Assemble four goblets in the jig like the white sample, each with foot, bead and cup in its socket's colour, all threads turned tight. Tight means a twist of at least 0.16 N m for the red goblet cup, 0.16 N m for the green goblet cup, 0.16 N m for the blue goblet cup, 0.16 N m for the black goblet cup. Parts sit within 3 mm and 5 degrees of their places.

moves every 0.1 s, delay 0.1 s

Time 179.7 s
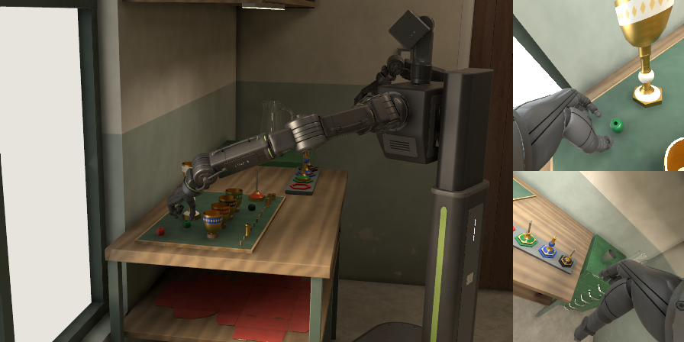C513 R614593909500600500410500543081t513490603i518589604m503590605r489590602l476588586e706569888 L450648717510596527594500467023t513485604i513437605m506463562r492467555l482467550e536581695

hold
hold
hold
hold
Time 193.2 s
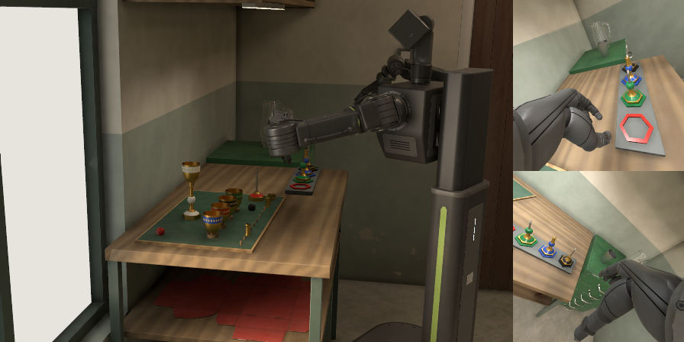C513 R614593909500600500410500543081t513490603i518589604m503590605r489590602l476588586e706569888 L529630826529595513539501408012t513478603i513444605m505464562r492466555l482467550e522590726

L471495430501503497500t500492499i501508498m500500498r500500498l500500498
L471498430501503498500t500501500i500499500m500499500r500500501l501500500
L471501430500503498500m500500501l501500501
L472510433500503498500t500505501
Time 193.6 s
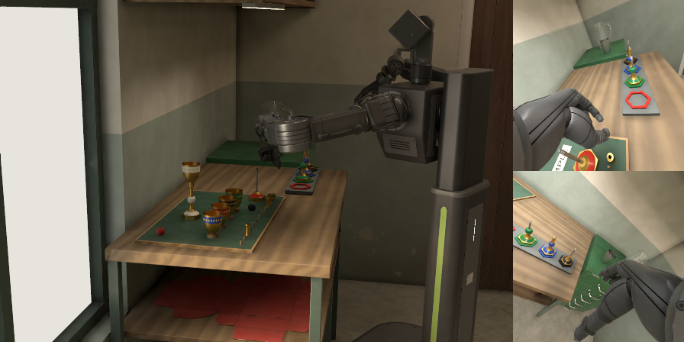C513 R614593909500600500410500543081t513490603i518589604m503590605r489590602l476588586e706569888 L520629805532594513536501407008t513475604i513446605m505463562r492466555l482467549e529584706

L474522438500503498500
L477531445500503498500
L480535453
L485532463500501499500
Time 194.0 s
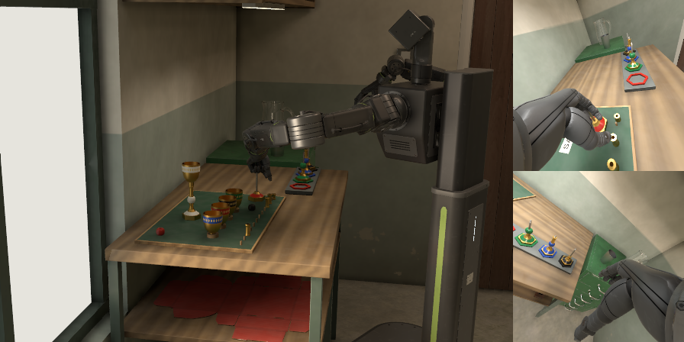C513 R614593909500600500410500543081t513490603i518589604m503590605r489590602l476588586e706569888 L512635786535593512533500406013t513479604i513443605m505464563r492466556l482467550e536579695

L489526471
L493518481
L496510489
hold
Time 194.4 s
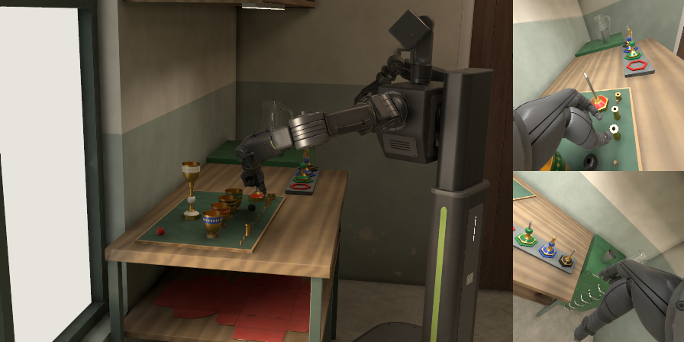C513 R614593909500600500410500543081t513490603i518589604m503590605r489590602l476588586e706569888 L508643777536593513532500405013t513479604i513443605m505464563r492466556l482467550e538578692

hold
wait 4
L502499500
hold
hold
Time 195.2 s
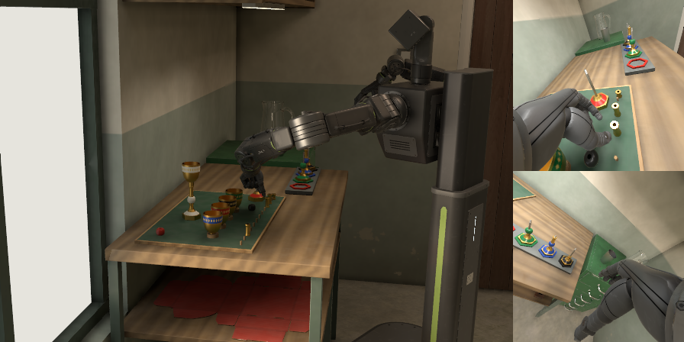C513 R614593909500600500410500543081t513490603i518589604m503590605r489590602l476588586e706569888 L508644776535593512533500405013t513479604i513443605m505464563r492466556l482467550e539578692

hold
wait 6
L507507502
L512515504
L514522504
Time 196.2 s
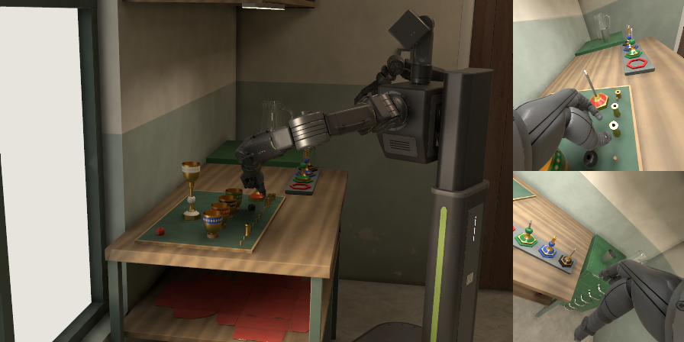C513 R614593909500600500410500543081t513490603i518589604m503590605r489590602l476588586e706569888 L508644776535593512533500405013t513479604i513443605m505464563r492466556l482467550e539578692

L511522504t500498500i500502500
L507519502t500495499i500504499m500500499r500500499l500500499
L504513501t500499500i500501500l499500500
L502508500t500497499i500503499l500500499
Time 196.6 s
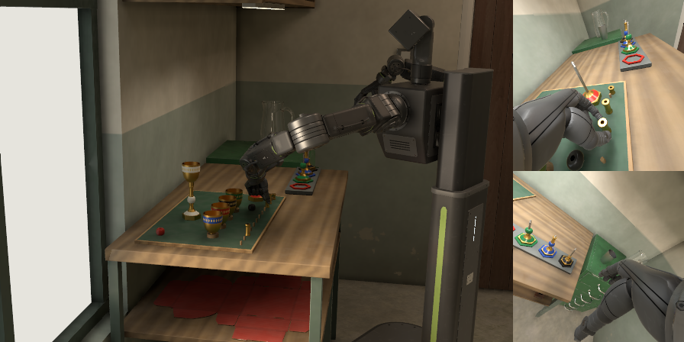C513 R614593909500600500410500543081t513490603i518589604m503590605r489590602l476588586e706569888 L512651778536593512532500405010t513477604i513445605m505464563r492466556l482467550e538580693

L501503499t501493499i501506499m500500498r500500498l500500498
Lt500502500i500498500m500500501r500500501l501500500
Lt500499500i500501500m500500501r499500500
Lt500494499i500506499m500500498r500500499l500500499
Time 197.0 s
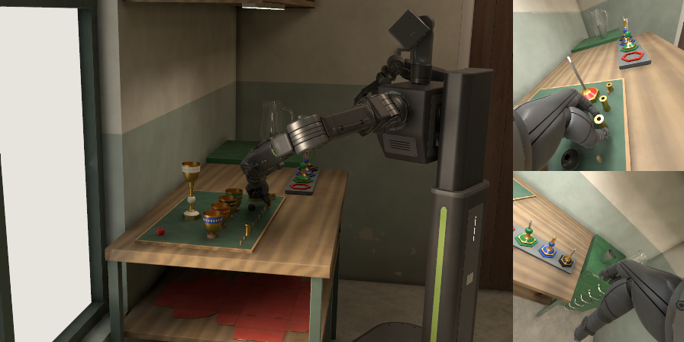C513 R614593909500600500410500543081t513490603i518589604m503590605r489590602l476588586e706569888 L512653778535593512532500405005t513473604i514448604m505464561r492466554l482467549e538581693

Lt501490497i501510497r500500497l500500498
hold
Lt500491497i501509497m500500497r500500498l501500498
Li501508498r500500498
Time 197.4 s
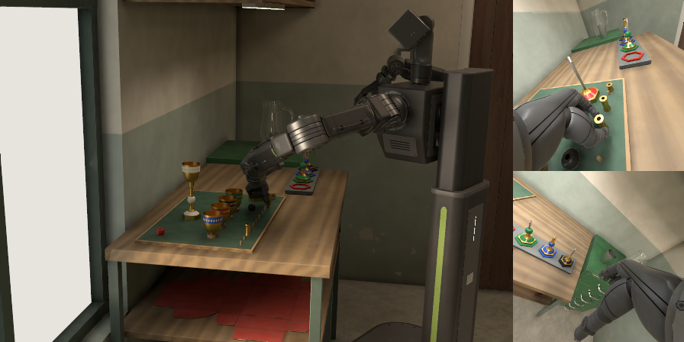C513 R614593909500600500410500543081t513490603i518589604m503590605r489590602l476588586e706569888 L512653778535593512532500405003t513472603i513449604m505464559r492466552l482467548e538581693

Lm500500497r500500498l500500498
Lm500500497r500500498l500500498
hold
Lt501491498i501509497m500500498r500500498l500499498
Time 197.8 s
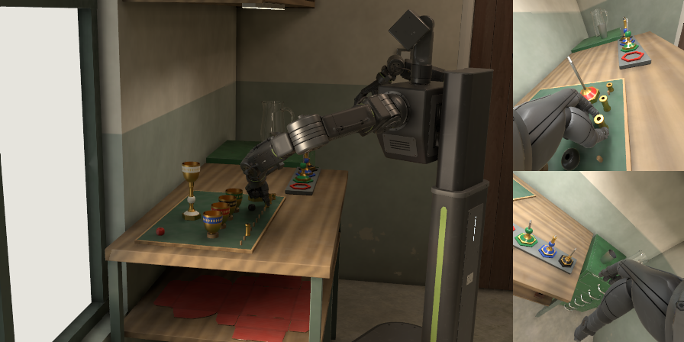C513 R614593909500600500410500543081t513490603i518589604m503590605r489590602l476588586e706569888 L512653778535593512533500405003t513472603i513449604m506464556r492466550l482467545e538581693

hold
L501495500
L501487500t501490497m500499499r499499499l500499499
L502475503
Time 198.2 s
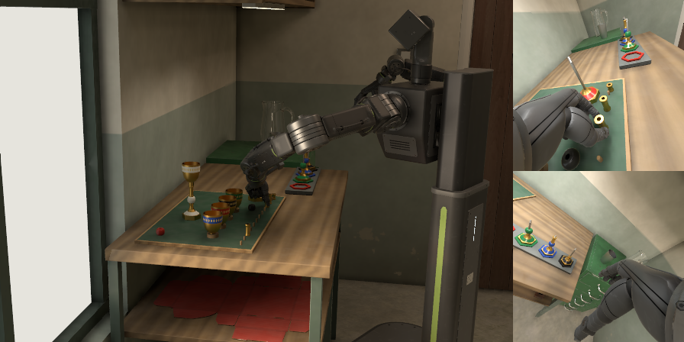C513 R614593909500600500410500543081t513490603i518589604m503590605r489590602l476588586e706569888 L512653778535593512533500405003t513471604i513450604m506464554r492466548l482466544e538581693

L504464508
L508457518
L512453530i502510497r500499499
L517455541
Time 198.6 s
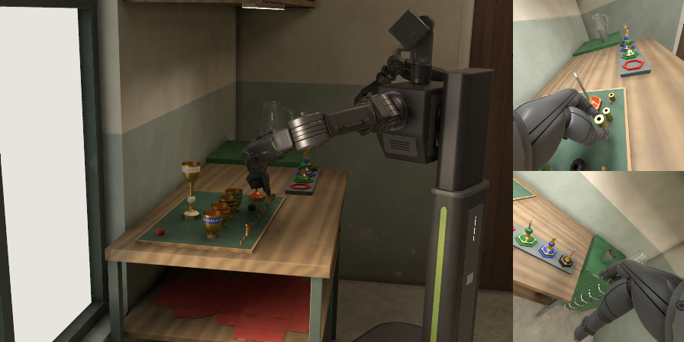C513 R614593909500600500410500543081t513490603i518589604m503590605r489590602l476588586e706569888 L513644780535593512533500405003t513471604i513450604m506463553r491465548l482465543e539578692

L520458550500499500500
L523466556e478511529
L524475561
L526483564501499500500
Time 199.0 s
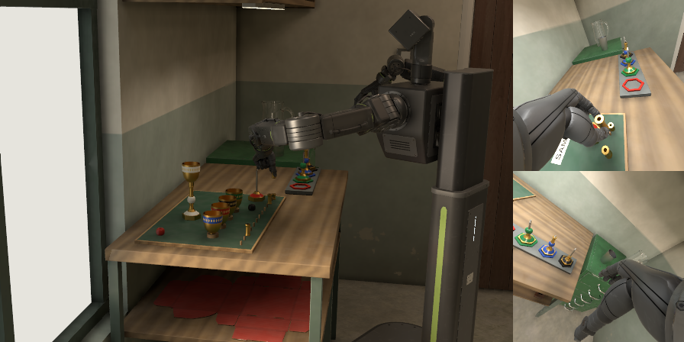C513 R614593909500600500410500543081t513490603i518589604m503590605r489590602l476588586e706569888 L517632792535593512533500406003t513471604i514450605m506463553r491464547l482465543e534580697

L527488565501498500500
L527490566
L527491566501498500500e477513562
L527492566
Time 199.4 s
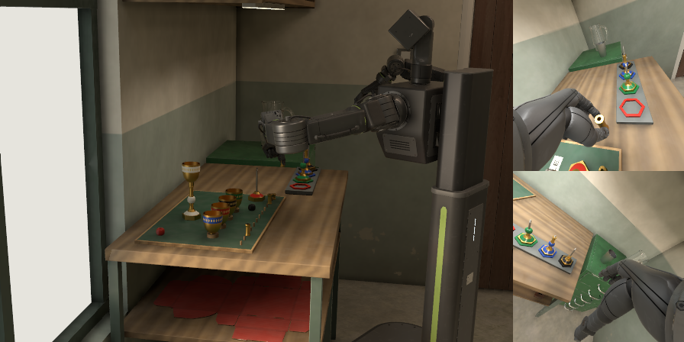C513 R614593909500600500410500543081t513490603i518589604m503590605r489590602l476588586e706569888 L526626815535593512534499406003t513471604i514450605m506463553r491464547l482465543e526586713

L527492566501498500500
L527492566
L527491565t503490497r500499500
L525492560500498501500
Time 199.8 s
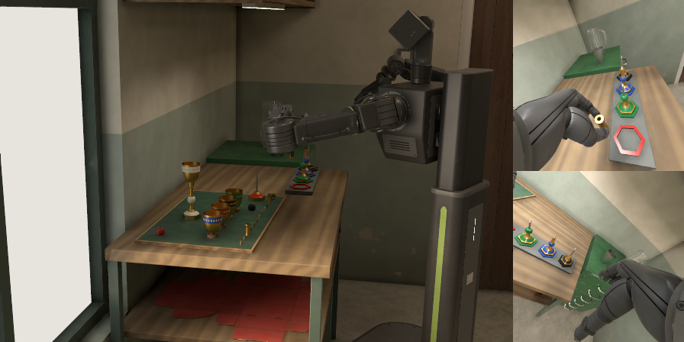C513 R614593909500600500410500543081t513490603i518589604m503590605r489590602l476588586e706569888 L535624836535593513536500407003t513471604i514450605m506463553r491464547l482465543e520589733

L522493553
L518494544
L514496534
L510497522
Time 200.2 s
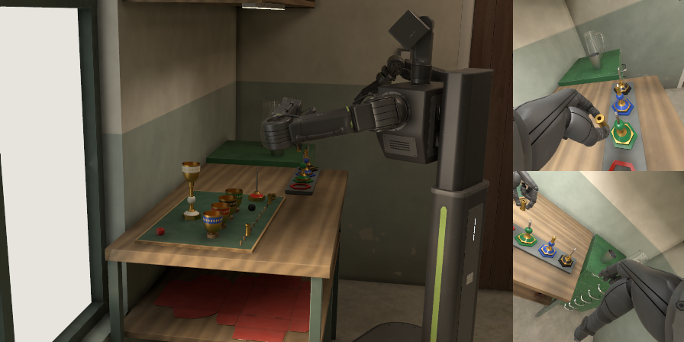C513 R614593909500600500410500543081t513490603i518589604m503590605r489590602l476588586e706569888 L542621854535593513537499407003t515471604i514450605m506463553r491464547l482465543e520590753

L506498512t500490497
hold
L501499500501500500500
hold
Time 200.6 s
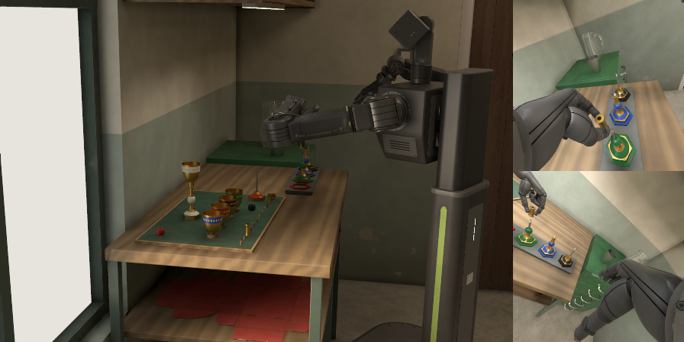C513 R614593909500600500410500543081t513490603i518589604m503590605r489590602l476588586e706569888 L545621860534593513537500407003t514471604i514450605m506463553r491464547l482465543e521591759

L500500498
hold
hold
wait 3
L504501500
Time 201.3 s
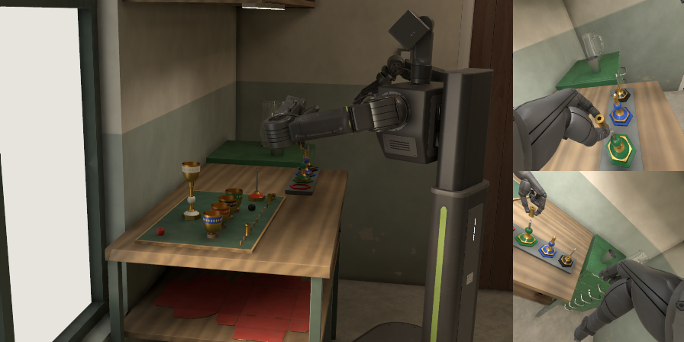C513 R614593909500600500410500543081t513490603i518589604m503590605r489590602l476588586e706569888 L545621860534593514537500407003t514471604i514450605m506463553r491464547l482465543e521591759

L507504501
L508505502
L506505501
L503505500
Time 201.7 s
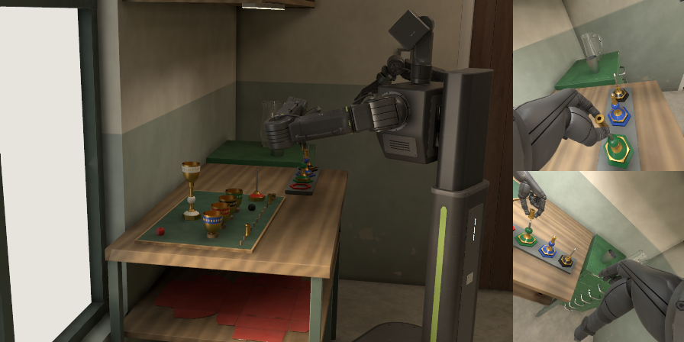C513 R614593909500600500410500543081t513490603i518589604m503590605r489590602l476588586e706569888 L546622861534593514537500407003t514471604i514450605m506463553r491464547l482465543e522592760

L502505499
L501505499e500500500
L500505499
hold
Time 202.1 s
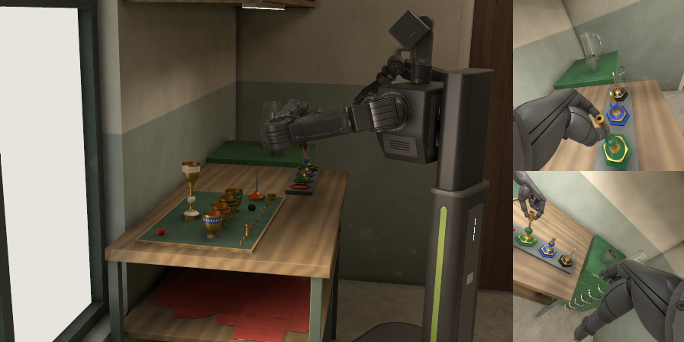C513 R614593909500600500410500543081t513490603i518589604m503590605r489590602l476588586e706569888 L547624861535593514537500407003t514471604i514450605m506463553r491464547l482465543e522592760

hold
hold
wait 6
L500499498t499491497
hold
